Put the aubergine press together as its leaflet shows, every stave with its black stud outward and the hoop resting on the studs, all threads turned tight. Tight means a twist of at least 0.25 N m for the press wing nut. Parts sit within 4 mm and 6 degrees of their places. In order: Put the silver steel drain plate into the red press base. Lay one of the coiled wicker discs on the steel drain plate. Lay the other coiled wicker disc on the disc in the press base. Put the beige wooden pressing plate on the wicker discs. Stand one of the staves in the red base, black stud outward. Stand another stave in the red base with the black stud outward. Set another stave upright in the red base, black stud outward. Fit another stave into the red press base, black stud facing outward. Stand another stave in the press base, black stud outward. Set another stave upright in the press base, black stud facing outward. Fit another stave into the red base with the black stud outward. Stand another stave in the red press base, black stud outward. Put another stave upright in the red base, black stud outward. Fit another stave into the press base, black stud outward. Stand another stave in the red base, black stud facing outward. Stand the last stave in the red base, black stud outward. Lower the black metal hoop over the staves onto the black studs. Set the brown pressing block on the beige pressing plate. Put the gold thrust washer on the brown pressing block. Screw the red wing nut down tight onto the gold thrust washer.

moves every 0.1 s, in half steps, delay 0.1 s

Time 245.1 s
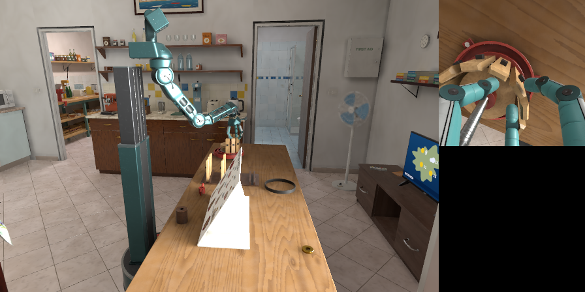C516 R529618727511599505484507402044t500469653i526515653m474515653e464578674

R490468433497508505500
R484482405494512506500
R480496386493516507500
R478502377490518508500
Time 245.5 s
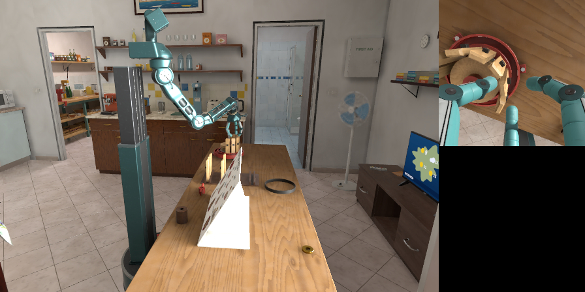C516 R526611711508600502476504403048t500467653i528516653m472516653e462582666

R476508374490518508500
R474510372491518506500
R474512372490520505500
R472512371490522505500
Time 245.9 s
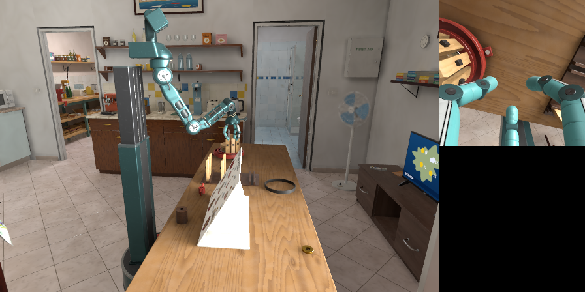C516 R521612684504600496464497407048t500467653i528516653m472516653e456587655

R471512373488522504500
R470512375489522503500
R470512382489520503500
R471514389489520503500
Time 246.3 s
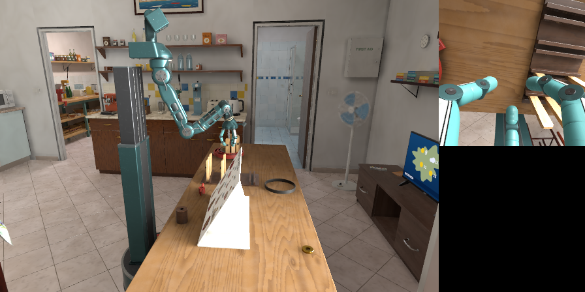C516 R515614660500599489451491413048t500467653i528516653m472516653e450590649

R477512410490516501500
R483508430493514500500
R490504460
R497502486
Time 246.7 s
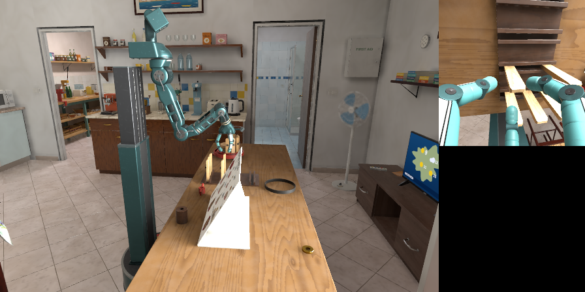C516 R510617639498599483440485422048t500467653i528516653m472516653e445592643

hold
hold
hold
hold
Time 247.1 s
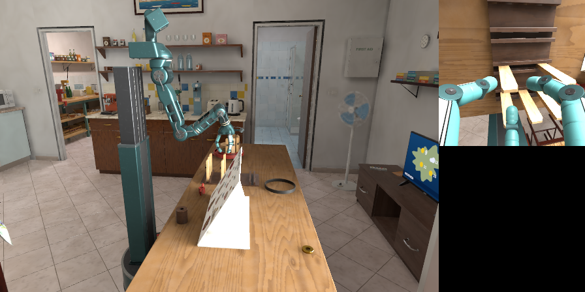C516 R510617638498599483440485422048t500467653i528516653m472516653e445592643

R500518500t500506500i495497500m505497500
R500534500500498500500
R498540499t500506500m505497500
R498536499t500506500i495497500m505497500
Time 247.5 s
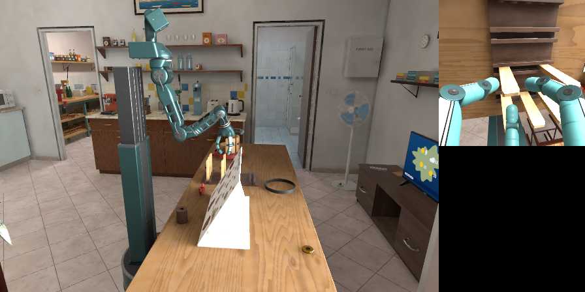C516 R510622638498598483440485421039t500473653i524514653m476514653e442592644

R500524500t500506500i495497500m505497500
Rt500506500i495497500m505497500
Rt500506500i495497500m505497500
Rt500506500i495497500m505497500
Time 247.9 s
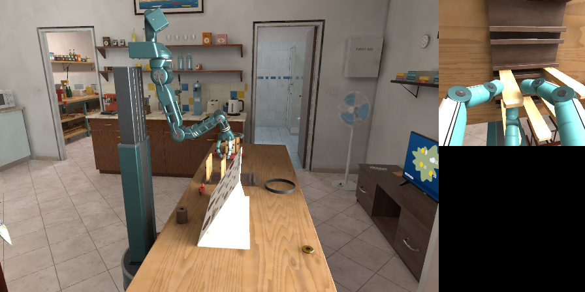C516 R509626638498598483440485421026t500480653i519511653m481511653e441593644

Rt500506500i495497500m505497500
Rt500506500i495497500m506497500
Rt500502499i499499499m502499499
Rt500513493i484491490m518489489
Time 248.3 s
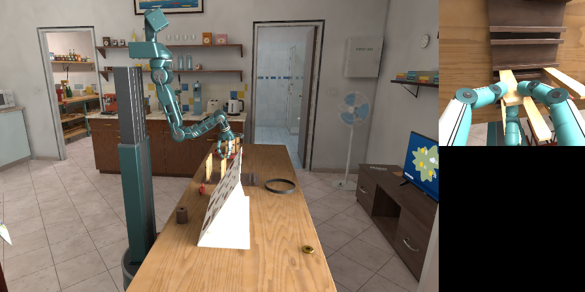C516 R509626638498598483440485421017t500485653i514508653m484509654e441593644

Rt500524484i470483477m533481474
Rt500531477i464479466m541476461
Rt500525481i470483473m543475459
Rt500522484i472484474m542476461
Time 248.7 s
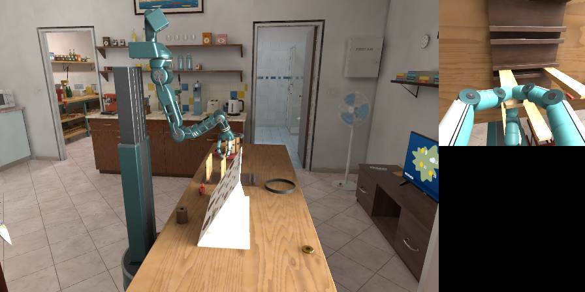C516 R509626638498598483440485421005t500494649i506504648m484509653e441593644

Rt500523483i471483472m541476463
hold
hold
hold
R502498501
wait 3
R501476498
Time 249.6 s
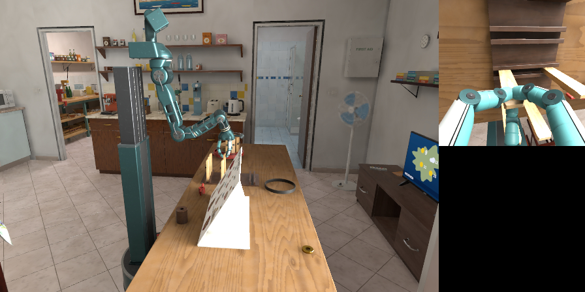C516 R510625638497598483440485421005t500494648i506504648m484509653e441593644

R501452503
R499442516498496499500
R498448534500494500500
R492462566501490503500
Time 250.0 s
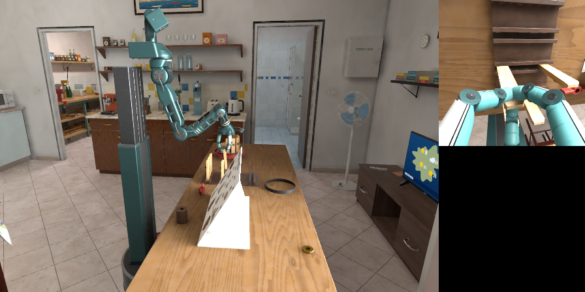C516 R509615642498598483442485420005t500494648i506504648m484509653e445592644

R487478596500486504500
R483490617500482504500
R478494625501480506500
R474494628500478507500
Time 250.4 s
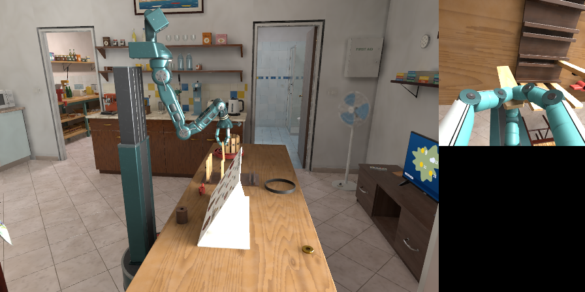C516 R506612665497598482453483413005t500494648i506504648m484509653e447591652

R469494627500476507500
R469492625501478506500
R466492625502478504500
R465494627501478503500
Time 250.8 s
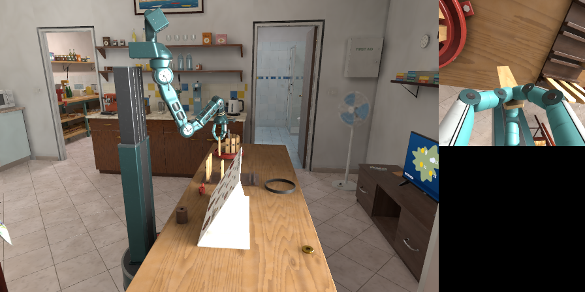C516 R499610692497598481469481407005t500494648i506504648m484509653e449589662

R466498625502478501500
R470500623503480499500
R475502614504484498500
R493508597504488498500
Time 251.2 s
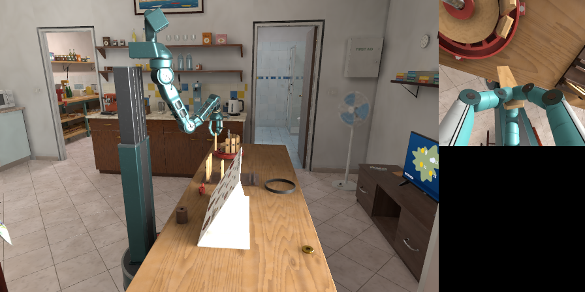C516 R493610718500598481483481403005t500494648i506504648m484509653e449586674

R516514576504490498500
R536516551
R546516529
R533510511
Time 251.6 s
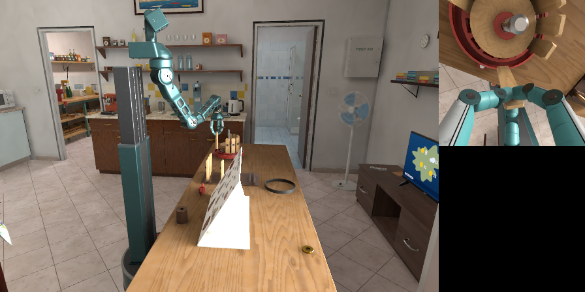C516 R499613730501598482487482403005t500494648i506504648m484509653e453581681

R513504501501500498500
hold
hold
hold
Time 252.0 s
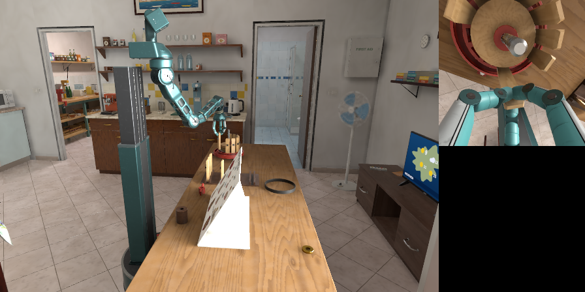C516 R500614730502598482487482402005t500494648i506504648m484509653e454581681

hold
R507506504494498501500
R510512506490498501500
R507514504493498500500
